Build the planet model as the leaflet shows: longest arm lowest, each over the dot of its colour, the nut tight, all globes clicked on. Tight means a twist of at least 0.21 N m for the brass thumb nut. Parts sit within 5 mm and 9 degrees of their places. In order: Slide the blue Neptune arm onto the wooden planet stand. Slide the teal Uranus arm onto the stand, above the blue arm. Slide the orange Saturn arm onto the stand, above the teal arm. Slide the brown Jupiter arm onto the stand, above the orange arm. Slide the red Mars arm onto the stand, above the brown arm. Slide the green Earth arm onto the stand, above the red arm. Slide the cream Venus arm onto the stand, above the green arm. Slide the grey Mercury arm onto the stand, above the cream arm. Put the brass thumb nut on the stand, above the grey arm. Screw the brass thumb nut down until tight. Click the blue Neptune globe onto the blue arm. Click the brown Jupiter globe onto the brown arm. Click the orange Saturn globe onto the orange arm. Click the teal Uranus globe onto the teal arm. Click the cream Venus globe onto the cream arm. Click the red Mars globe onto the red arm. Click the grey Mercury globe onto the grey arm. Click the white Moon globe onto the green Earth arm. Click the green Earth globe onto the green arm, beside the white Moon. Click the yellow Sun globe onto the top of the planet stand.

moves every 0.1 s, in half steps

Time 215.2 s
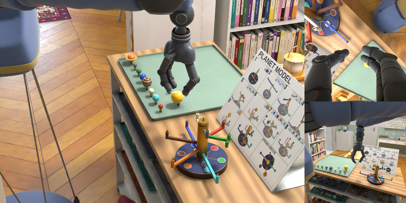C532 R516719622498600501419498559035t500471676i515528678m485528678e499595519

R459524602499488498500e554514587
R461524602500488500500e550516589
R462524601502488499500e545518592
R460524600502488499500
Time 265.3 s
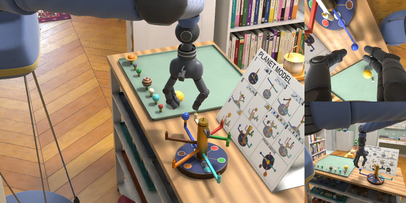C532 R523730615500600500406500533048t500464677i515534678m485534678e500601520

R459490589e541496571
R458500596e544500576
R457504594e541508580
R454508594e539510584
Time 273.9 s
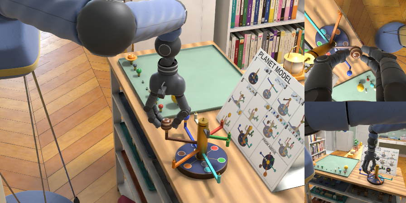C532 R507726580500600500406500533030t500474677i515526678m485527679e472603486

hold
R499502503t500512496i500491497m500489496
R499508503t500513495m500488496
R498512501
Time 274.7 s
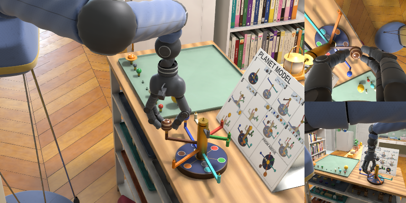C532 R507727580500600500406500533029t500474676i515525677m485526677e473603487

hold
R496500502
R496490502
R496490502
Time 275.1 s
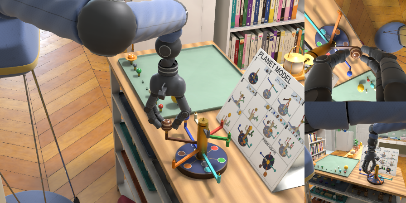C532 R507727580500600500406500533030t500474676i515525677m485526678e472603487

hold
hold
Rt500507498i500496499m500494499
Rt500501500i500501500m500501500
Rt500499500i500502500m500502500
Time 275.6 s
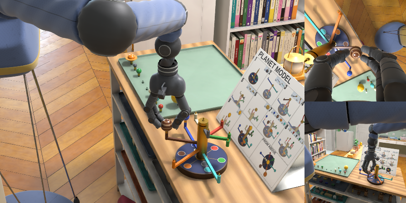C532 R507727580500600500406500533032t500472677i515526677m485527678e472603486

Rt500498500i500503500m500503500
Rt500497500i500504500m500504500
Rt500491499i500508500m500508500
Rt500486500i500513501m500512500
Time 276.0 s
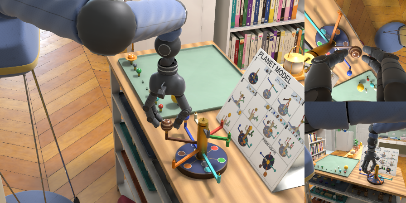C532 R507726580500600500406500533044t500466677i515532677m485532678e472603486

Rt500489500
Rt500494500
hold
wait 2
R499490503
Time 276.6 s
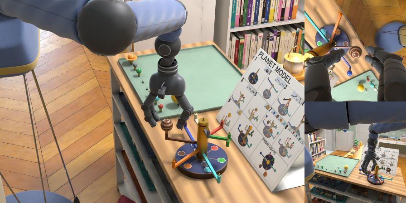C532 R507726580500600500406500533061t500458677i515541678m485540678e472603486

R499476503
R496458506
R495442512
R490446538e512470516
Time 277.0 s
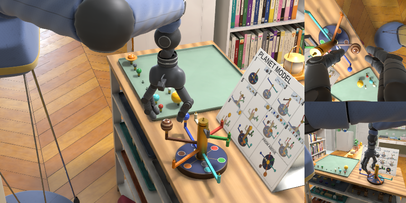C532 R507718581500600500406500533061t500458677i515541678m485541678e471600486

R482468573e546468549
R481490598
R478502606
R476510605501500502500
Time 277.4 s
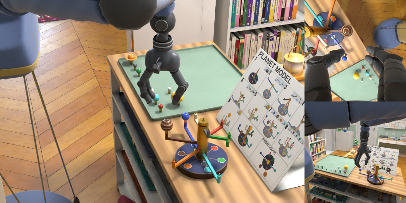C532 R503715600500600499406501533061t500458677i515541678m485541678e485594501

R475514604e571496586
R477514603
R477514603
R478516604e559512594
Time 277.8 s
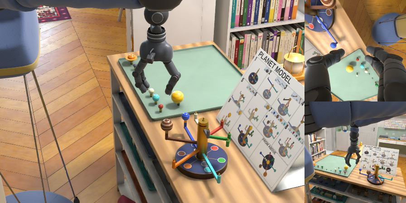C532 R498719622500600499406500533061t500458677i515541678m485541678e501594523

R477516603e555510598
R477514603e550512598
R477514603e545516601
R477516603e540518601
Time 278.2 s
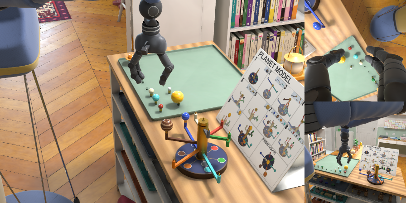C532 R494723644499600499406500533061t500458677i515541678m485541678e513595548

R478516604503500501500e533518604
R477516603
R477516603
R476514601
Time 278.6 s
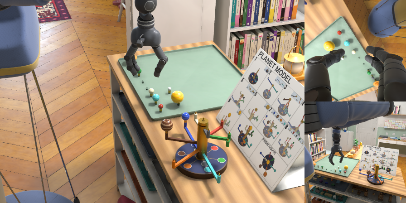C532 R489727666499600500406499533061t500458677i515541678m485541678e520599572

R477514603e515520599
R477516603e511518599
R477516603e505520602
R477516603e502524599
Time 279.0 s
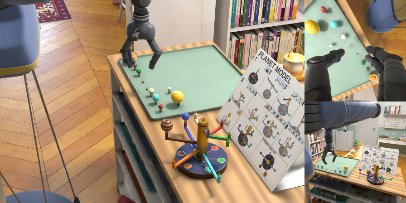C532 R484731688498600500406499533061t500458677i515541678m485541678e522603596

R478516604e497526599
R477516603e495524594
R476516601e488522595
R477516603e487522591
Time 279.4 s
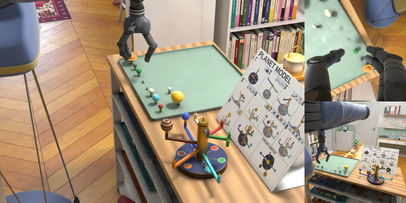C532 R480734707498600500406498533061t500458677i515541678m485541678e520607619

R477516603e482526591
R478514600503500501500e477522589
R478516596
R482510582
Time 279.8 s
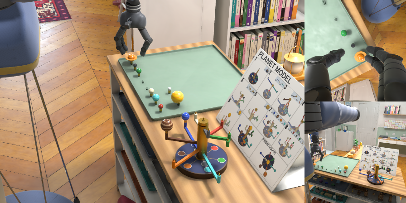C532 R474738732497600500406497533061t500458677i515541678m485541678e515612639

R485508561
R491504536
hold
R499498503
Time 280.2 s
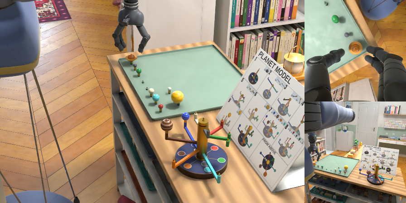C532 R472740741497600500406497533061t500458677i515541678m485541678e512614647

hold
hold
hold
hold
R499500498
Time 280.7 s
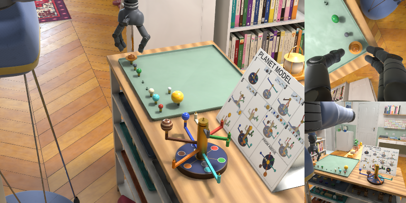C532 R472740741497600501406497533061t500458677i515541678m485541678e512614647

hold
hold
hold
R496508502
R496522502
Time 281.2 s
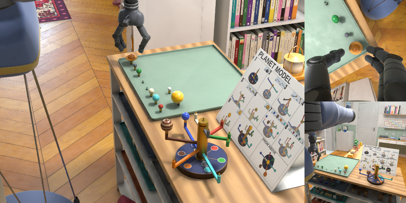C532 R472741741497600501406497533061t500458677i515541678m485541678e512615647

R496536502
R496542500
R496536500
R498522501
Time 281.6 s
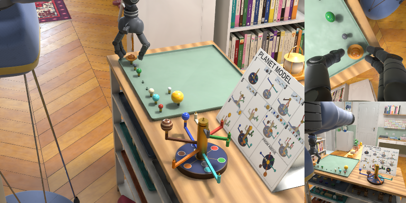C532 R472749741497600501406497533061t500458677i515541678m485541678e511621648

R498510501
hold
hold
hold
Rt500509500i500491500m500491500
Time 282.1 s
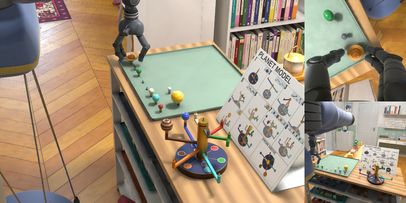C532 R472751741497600501406497533061t500458677i515541678m485541678e511622648

Rt500512500i500488500m500488500
Rt500504500i500497500m500497500
Rt500504499i500496499m500496499
Rt500506498i500495499m500496499
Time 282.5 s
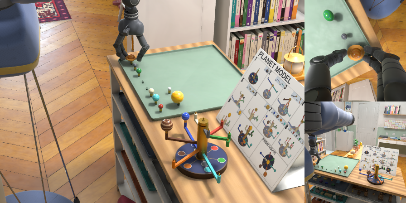C532 R472751741497600501406497533046t500465677i515534678m485533678e511622648

Rt500509498i500492499m500492499
R498494501m500494499
R498488501m500494499
R498480501t500508498i500493498
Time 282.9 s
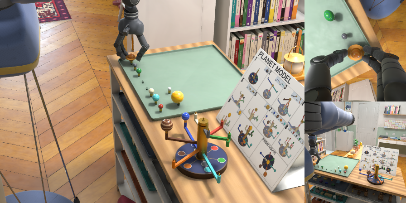C532 R472750741497600501406497533042t500467676i515532678m485531678e511621648

R498474501
R498470501
R498472501e500474500
R497480499e500480500
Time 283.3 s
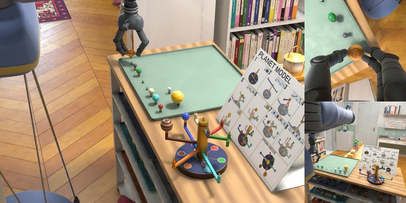C532 R472744741498600501406497533041t500467676i515532678m485531678e512617648

R497490499e503494501
Re498500501
hold
R498498501
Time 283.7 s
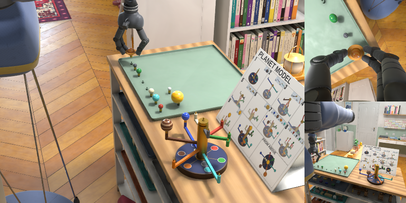C532 R472743741498600501406497533041t500467676i515532678m485531678e512616648

R498486501
R497468499
R500444496499498498500
R501420488499496498500
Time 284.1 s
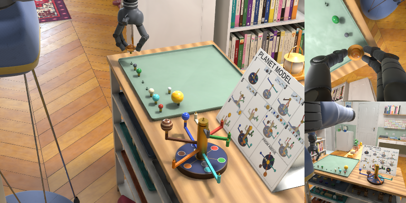C532 R472737740498600501405498532041t500467676i515532678m485531678e512611647

R503406474500492500500
R504404458499488503500
R509414440498486501500
R513430422498484501500
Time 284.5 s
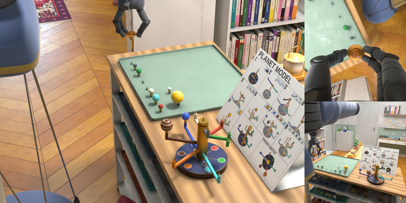C532 R474717732498600501403498525041t500467676i515532678m485531678e514598636

R515450408498484501500e512432410
R517466398499484503500e504420407
R515480395499482503500e505444402
R516492392498482501500e511478395
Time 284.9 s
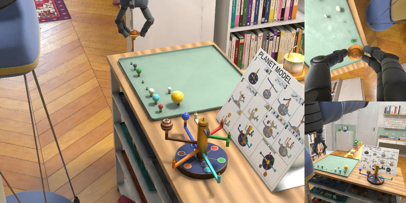C532 R478709710498600501401498512041t500467676i515532678m485531678e516584616

R517498394498484501500e509492395
R517500394499484503500e505492391
R515500395498482501500e501494393
R515498395498484501500e496498393
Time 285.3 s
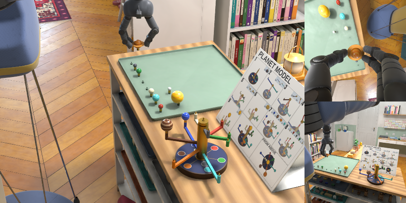C532 R482710690497600501400497501041t500467676i515532678m485531678e517582592

R516496396498484501500e492498388
R518498396498484501500e487498386
R517500394498482501500e480500387
R515498395498482501500e475500385
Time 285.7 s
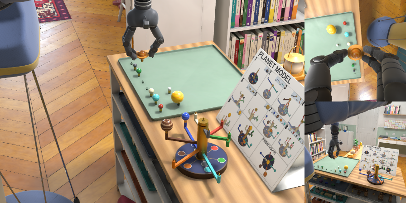C532 R487710664497600501401497487041t500467676i515532678m485531678e515581568

R515498395498484501500e471502385
R515496395498484501500e464504386
R515496395498484501500e458506387
R516498396498484501500e454508387
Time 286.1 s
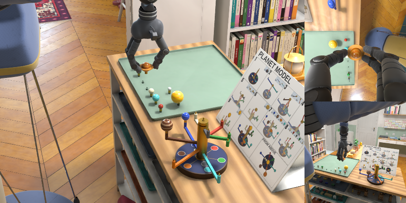C532 R491710640496600500403496474041t500467676i515532678m485531678e507581542

R516498396497484499500e450512389
R518498396497484499500e443512388
R515498395498482501500e436512391
R515498395498482501500e432514393
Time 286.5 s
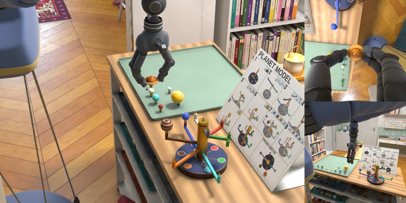C532 R495710617496600500408496462041t500467676i515532678m485531678e495583518

R516496396497484499500e429518397
R516498396497484499500e427522405
R516498396497484499500e422522409
R518498396498484501500e419526413
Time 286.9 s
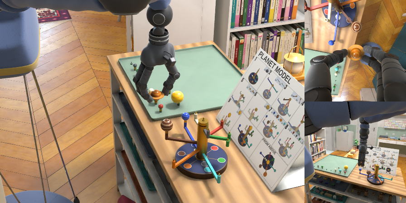C532 R499710594496600499413496451041t500467676i515532678m485531678e479587496

R516498396498484501500e418528420
R516502396497484499500e418530424
R516508396497484499500e424536435
R517518398497484499500e425544439
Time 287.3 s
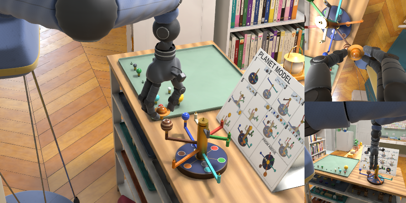C532 R504711571496600499420496440041t500467676i515532678m485531678e461594480

R514534406497488499500e439556452
R511552423497492499500e453550463
R509556445
R504550471497498499500
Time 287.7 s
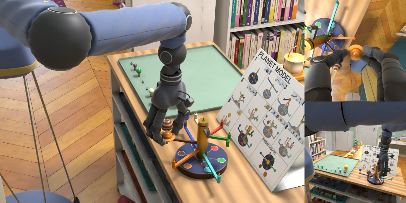C532 R507721553496600499424496435041t500467676i515532678m485531678e451603472

R501534493
hold
hold
hold
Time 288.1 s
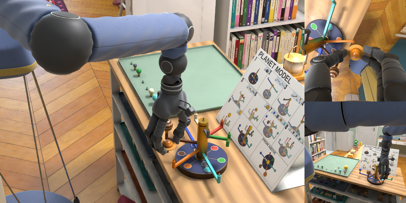C532 R507726552496600498424495435041t500467676i515532678m485531678e451605472

hold
R498498501
hold
R499498503
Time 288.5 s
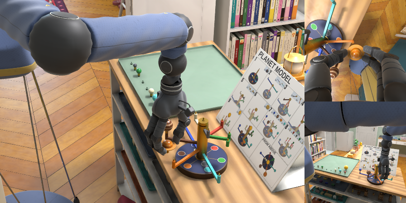C532 R507726552496600498424496435041t500467676i515532678m485531678e451605472

hold
R497496504
hold
hold
R510502497
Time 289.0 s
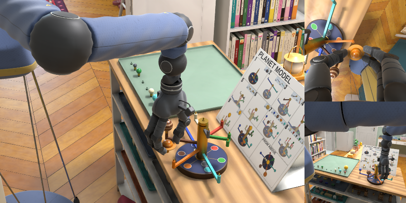C532 R507726552496600498424496435041t500467676i515532678m485531678e452605472

R521510492
R522518489
R514522493
R505520497
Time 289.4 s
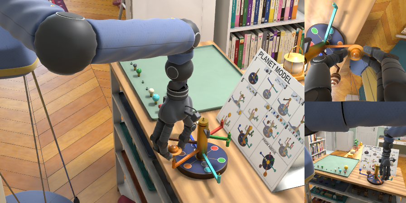C532 R512730550496600498424495435041t500467676i515532678m485531678e454606473

R500512500
R498506501
hold
hold
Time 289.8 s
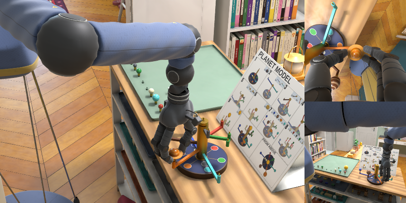C532 R512733550496600498424495435041t500468676i515532678m485530678e454607473

hold
hold
R496496502
R496494502
hold
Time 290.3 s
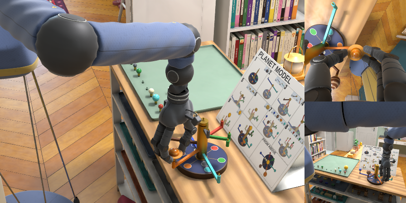C532 R512732550496600498424496435041t500468676i515532678m485530678e454607473

R497496504
hold
hold
Rt500505499i500495499m500496499
Rt500502500i500498500m500499500
